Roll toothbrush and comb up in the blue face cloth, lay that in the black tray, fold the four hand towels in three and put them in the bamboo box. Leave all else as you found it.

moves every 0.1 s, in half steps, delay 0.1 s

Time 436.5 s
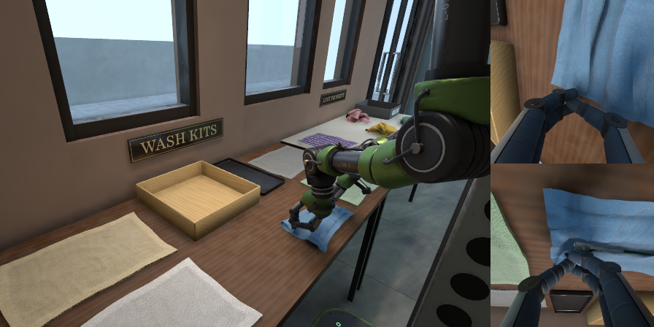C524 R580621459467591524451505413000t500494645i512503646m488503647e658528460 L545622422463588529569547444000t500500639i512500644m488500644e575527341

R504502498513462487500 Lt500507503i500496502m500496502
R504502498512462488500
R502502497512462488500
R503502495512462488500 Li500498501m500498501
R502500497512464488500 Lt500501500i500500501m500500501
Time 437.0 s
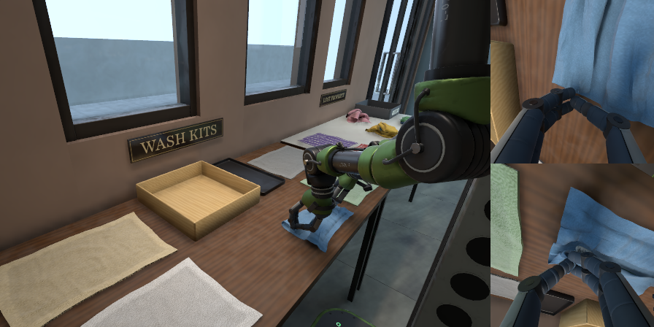C524 R581621459469592523479517404000t500494645i512503646m488503647e659528462 L545622422463588529569547444000t500506642i512496646m488496646e575527341

R502500497511466490500 Lt500488495i500509496m500509496
R502500497510468492500 Lt500478488i500518490m500518490
R502502497509474493500 Lt500477486i500519488m500519488
R503502499506482494500 Lt500486492i500513493m500513493
Lt500494497i500507497m500507497
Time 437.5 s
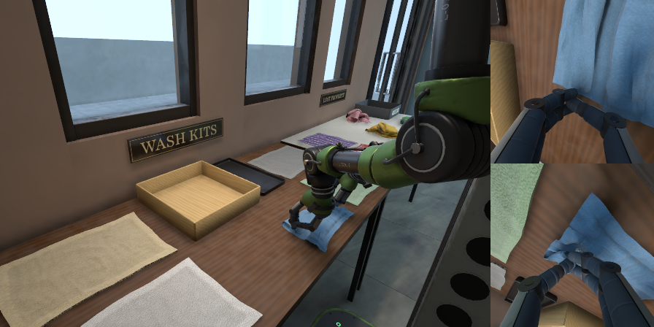C524 R581622458470593523504525403000t500494645i512503646m488503647e660527465 L545622422463588529569547444000t500499639i512500644m488500644e575527341

R503500499501496498500 Lt500501501i500501500m500501500
Lt500506503i500497502m500497502
Lt500506503i500497502m500497502
hold
R500498500 Li500498500m500498500
R498498499498506503500
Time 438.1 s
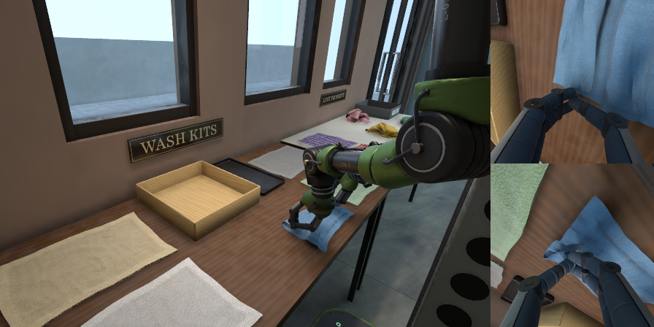C524 R581622458471593523507526404000t500494645i512503646m488503647e661527465 L545622422463588529569547444000t500504642i512496647m488496647e575527341

R497496501494510506500 Lt500503501
R497496501490518508500
R498496503488522509500 Lt500495497i500505498m500505498
R499496502484528511500 Lt500484491i500514493m500514493
R498494503483530513500 Lt500476484i500520488m500520488
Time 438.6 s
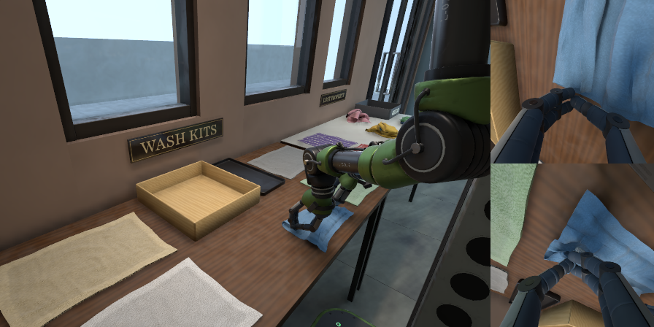C524 R581621458468593520492519402000t500494645i512503646m488503647e662527464 L545622422463588529569547444000t500504641i512497646m488497646e575527341

R499494502482532515500 Lt500482489i500516491m500516491
R496494502482532515500 Lt500491495i500509495m500509495
R496494502482534515500 Lt500498499i500504499m500503499
R496492502482534515500 Lt500503502i500499501m500499501
R496492502482534515500 Lt500506503i500496502m500496502
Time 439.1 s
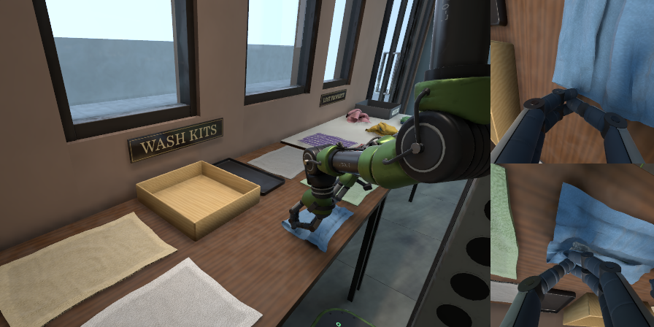C524 R580620459462591516467503406000t500494645i512503646m488503647e664526463 L545622422463588529569547444000t500501640i512498645m488498645e575527341

R498494503482532515500 Lt500506503
R498494503482532515500
R499494502480532514500 Li500498501m500498501
R497494501480532514500
R496494502482532515500 Lt500501500i500501500m500501500
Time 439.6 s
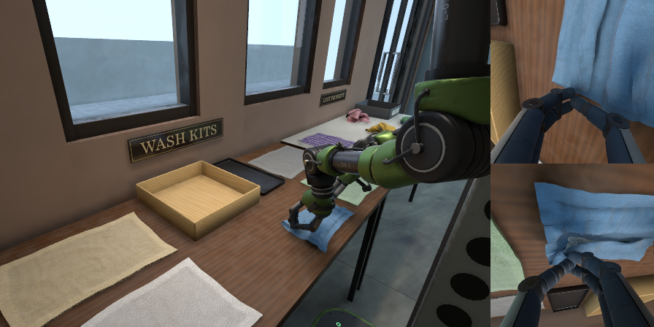C524 R579618459456589513447487416000t500494645i512503646m488503647e666526461 L545622422463588529569547444000t500506642i512495647m488495646e575527341

R496494502482532515500 Lt500488494i500510495m500510495
R496496502483532513500 Lt500478487i500518490m500518490
R497496501479530511500 Lt500477486i500519489m500519489
R496496502478530510500 Lt500486492i500512493m500512493
R498494503476528509500 Lt500494497i500507497m500507497
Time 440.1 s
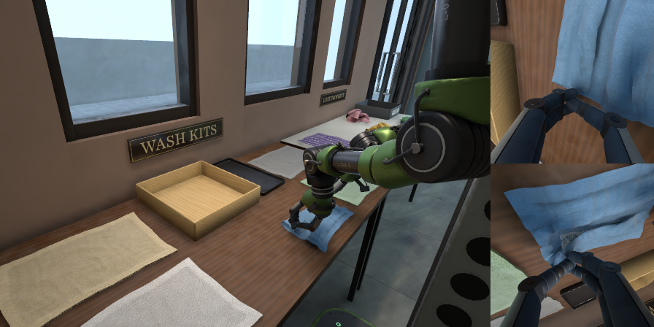C524 R578617460450586511430468436000t500494645i512503646m488503647e669525458 L545622422463588529569547444000t500500639i512499644m488500644e575527341

R499496502478528510500 Lt500500501i500501500m500501500
R499496502478526510500 Lt500506503i500497502m500497502
R499496502478526510500 Lt500506503i500497502m500497502
R498496503476526509500 Lt500505502
R498496503476528509500
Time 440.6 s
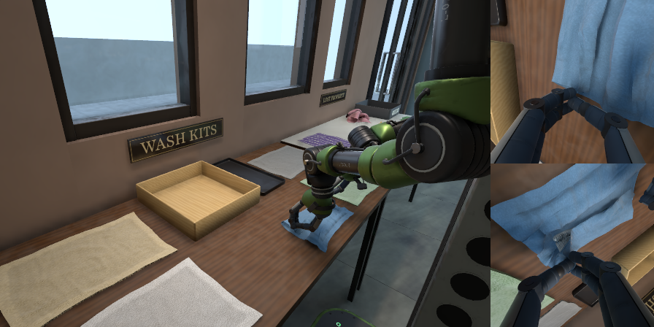C524 R578617460446584508422455456000t500494645i512504646m488503647e671525455 L545622422463588529569547444000t500503641i512497647m488497646e575527341

R498496503477528507500
R499496502477528507500 Li500499500m500499500
R499496502477526507500
R499498502478526510500
R499496502478526510500 Lt500494497i500505497m500505497
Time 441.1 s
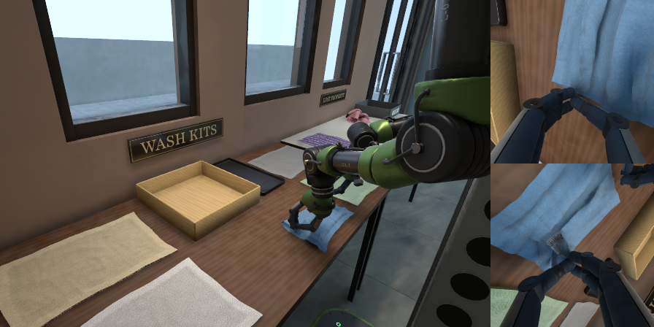C524 R577616461443582504419444482000t500494645i512504646m488503647e672524449 L545622422463588529569547444000t500506642i512495647m488496647e575527341

R499496502478526510500 Lt500484491i500514492m500513492
R497496501479524508500 Lt500478485i500520488m500519488
R497498501482522508500 Lt500485491i500514493m500513493
R497498501485518505500 Lt500494497i500507497m500507497
R499498502488514504500 Lt500501501i500501500m500501501
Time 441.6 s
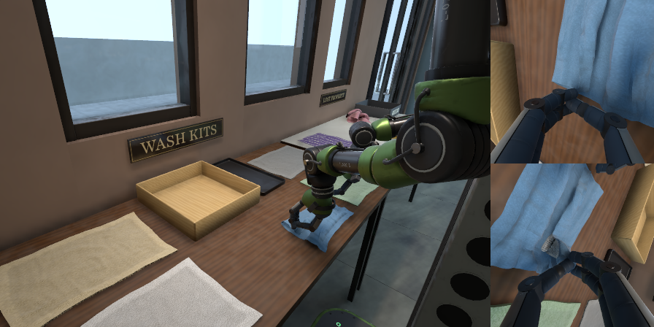C524 R576615461438579503422438506000t500494645i512504646m488503647e673524444 L545622422463588529569547444000t500500639i512499644m488499644e575527341

Lt500506503i500497502m500497502
Lt500506503i500497502m500497502
Li500497501
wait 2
L502498504499500497500t500503501m500499500
L506496506496500495500t500509501i500493501m500492501
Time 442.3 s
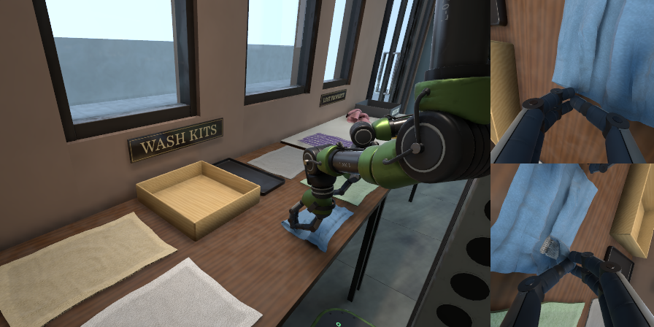C524 R576615462437578503423437512000t500494645i512504646m488503647e673523442 L545622422463588529569547444000t500506642i512495647m488495647e575527341

L510494511493500491500t500517502i500484501m500483501
L511492513491500488500t500520502i500479501m500479501
L513492517489500487500i500484500m500484500
L513490517489500484500
L516490516487500483500t500502500m500497499
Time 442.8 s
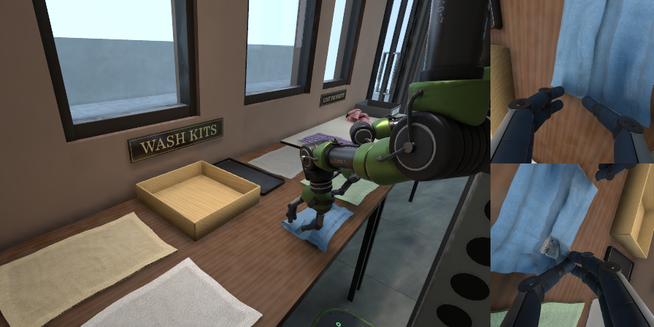C524 R576615462437578503423437512000t500494645i512504646m488503647e673523442 L547621424469592524572539442031t500525645i512477648m488477648e574528345

L515490518487500483500
L517492519487500483500
L515492518487500483500i500500499
L513496517488500486500
L512498514489500487500t500499501i500501500m500501500
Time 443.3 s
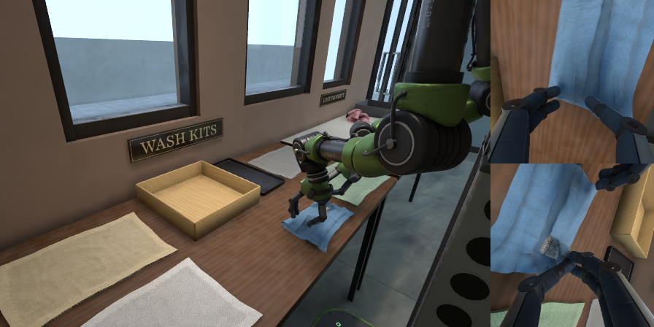C524 R576615462437578503423437512000t500494645i512504646m488503647e673524443 L551620428481597515576524439036t500527645i512474647m488474647e572530354

L512500514489500487500
L512502514489500487500
L512504514489500487500
L511504513489500487500
L511504513489500487500
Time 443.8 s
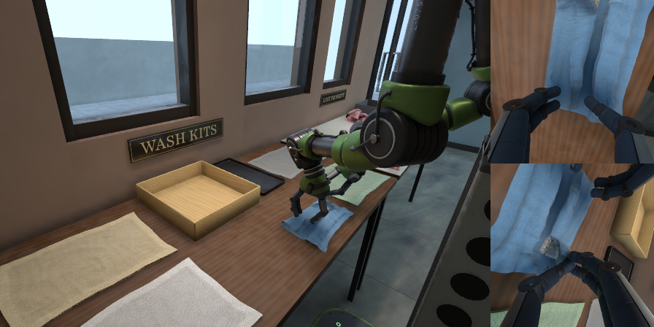C524 R576615462437578503423437512000t500494645i512504646m488503647e673524443 L554620432491599507577511438035t500527646i512475647m488475647e569531362

L509506512491500488500
L508508510493500491500
L507510504496500495500
L505512503
L503514499
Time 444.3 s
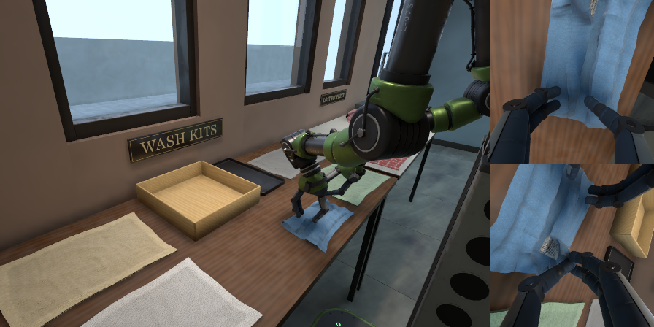C524 R576615462437578503423437512000t500494645i512504646m488503647e673524442 L556622434499600500578501437034t500527646i512475647m488475647e567531370

L501514498
L501514498
L500512500
L500508500
L500504500
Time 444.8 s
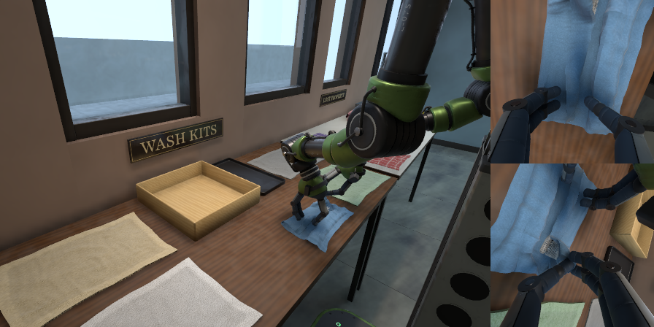C524 R576615462437578503423437512000t500494645i512504646m488503647e673524442 L556625434500600500578501437034t500527646i512475647m488475647e566530371

hold
hold
L501500498
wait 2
L501504498
L501506498
hold
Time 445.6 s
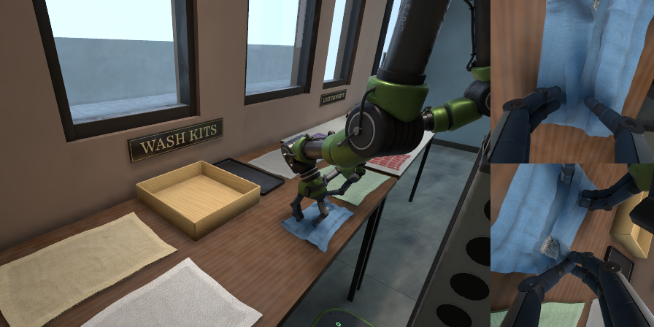C524 R576615462437578503423437512000t500494645i512504646m488503647e673524442 L556626434499600500578501437034t500527646i512475647m488475647e566530372

hold
hold
L502500497t500495500i500505500m500505500
L503498495t500494500i500506500m500506500
L506496494t500494500i500506500m500506500
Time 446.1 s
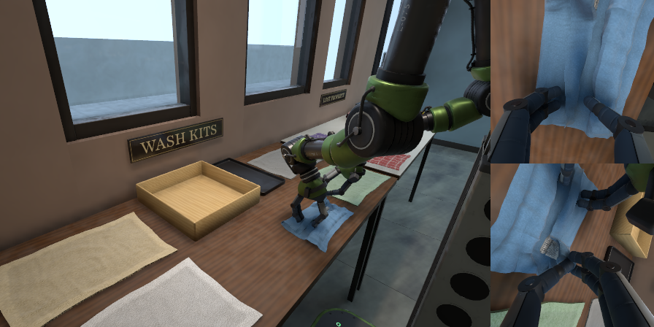C524 R576615462437578503423437512000t500494645i512504646m488503647e673524442 L556626434499600500578501437031t500525646i512477647m488477647e566530372

L506494494t500494500i500506500m500506500
L506492494t500494500i500506500m500506500
L506492494t500494500i500506500m500506500
L506492494t500494500i500507500m500506500
L506494494t500494500i500507500m500506500
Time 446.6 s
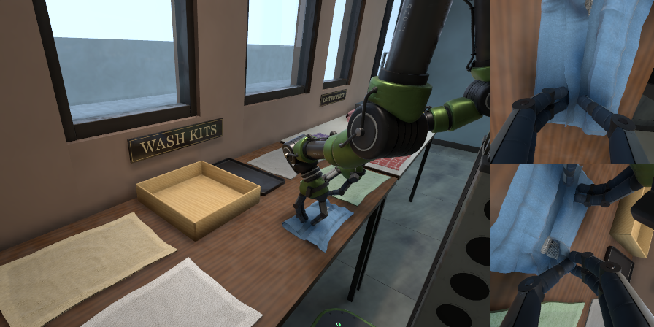C524 R576615462437578503423437512000t500494645i512504646m488503647e673524442 L557625433499600501578501437013t500516646i512485647m488485647e567531370

Lt500494500i500507500m500506500
Lt500494499i500507499m500506499
Lt500494499i500507499m500506499
Lt500495500i500506500m500506500
Lt500496500i500505500m500505500
